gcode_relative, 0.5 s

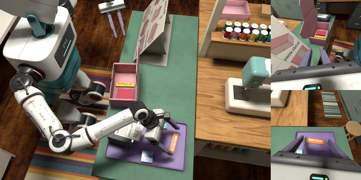R 699 -303 54, 61 -9 -79, -15 -99 0, 111. L 358 178 162, 38 -67 -64, -87 -49 0, 34. Base. Camera 608 -613 1016, -11 48 -87, 98 18 -2

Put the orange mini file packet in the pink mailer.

T1 G91 G1 X12.8 Y-1.8 Z-31.1
